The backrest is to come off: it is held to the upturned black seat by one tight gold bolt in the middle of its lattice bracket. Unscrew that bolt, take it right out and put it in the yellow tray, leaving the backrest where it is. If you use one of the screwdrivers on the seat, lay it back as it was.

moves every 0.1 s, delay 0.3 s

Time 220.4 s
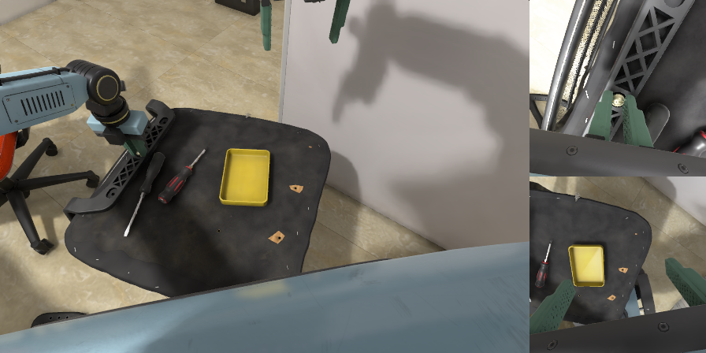C559 R514571360499600501598501518110e576525319 L418639349500600500600500499014e398553284

L499500500500445500500e500499499
L499500500500446499500
L499500500501446499500
L499500500501446500500e499499500
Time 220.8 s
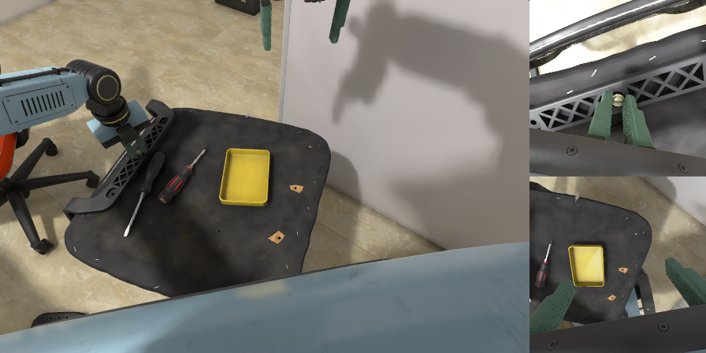C559 R514571360499600501598501518110e576525319 L418639349500600500569500572014e398553284

L499500500500445500500
L499500500500445500500
L499500499501446500500
L499500499501446500500e499498500
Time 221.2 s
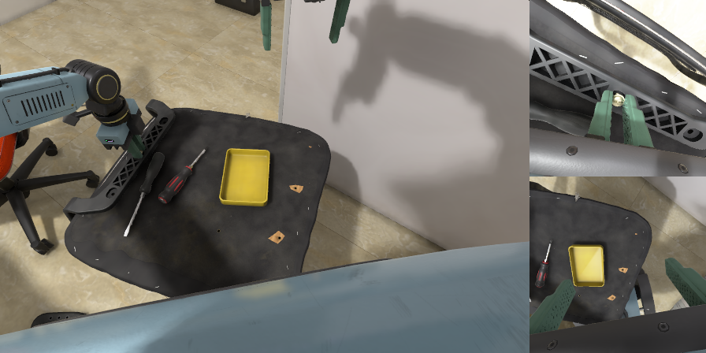C559 R514571360499600501598501518110e576525319 L418639349500600500494500600014e398553284

L499500499500445500500
L499500499500445500500
L499500499500446499500
L500500499500446499500e499498500
